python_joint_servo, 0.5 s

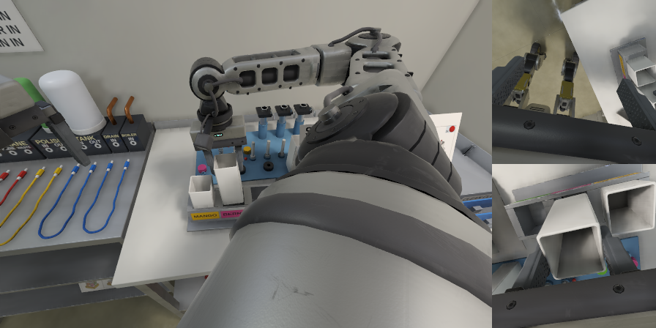R joints 41 87 -47 127 -90 92 -85, 288 -345 180, -13 2 -99, 82 57 -9, 55. L joints 117 0 -98 80 -62 87 -102, 396 -78 335, 0 0 -100, 0 -100 0, 110. Torso joints 466. Base. Head -61 46. Camera 80 -70 540, 34 -61 -72, -87 -49 0
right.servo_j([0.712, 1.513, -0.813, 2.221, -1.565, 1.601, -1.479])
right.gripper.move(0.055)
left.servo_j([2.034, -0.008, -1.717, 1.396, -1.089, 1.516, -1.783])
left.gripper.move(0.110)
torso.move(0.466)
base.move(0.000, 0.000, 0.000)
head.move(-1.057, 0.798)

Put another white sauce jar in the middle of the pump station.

right.servo_j([0.588, 1.620, -0.919, 2.345, -1.776, 1.309, -1.410])
right.gripper.move(0.045)
left.servo_j([2.033, -0.009, -1.717, 1.394, -1.089, 1.516, -1.784])
